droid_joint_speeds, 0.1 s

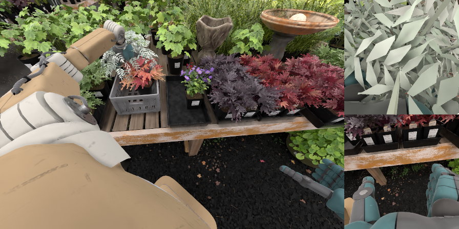R joints 5 44 93 92 -50 38, 581 -321 684, 62 61 -48, 65 -75 -11, 156, tips 0 -96 181, 43 93 184, 14 93 184, -14 93 184, -43 93 184. L joints 20 78 69 -125 73 -51, 530 803 825, 32 40 -86, 79 -61 0, 113, tips 0 71 180, 43 -68 184, 14 -68 184, -14 -68 184, -43 -68 184. Torso joints 340. Camera 110 52 1231, 48 40 -78, 64 -77 0

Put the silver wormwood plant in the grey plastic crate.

[0.00, 0.00, 0.00, 0.00, 0.00, 0.00, 0.00, 0.000, 0.000, 0.000, 0.000, 0.000, 0.000, 0.000, 0.000, 0.000, 0.000, 0.000, 0.000, 0.000, 0.000, 0.000, -0.06, -0.26, -0.10, -0.22, -0.20, -0.02, 0.37, 0.000, 0.000, 0.000, 0.000, 0.000, 0.000, 0.000, 0.000, 0.000, 0.000, 0.000, 0.000, 0.000, 0.000, 0.000, 0.000]
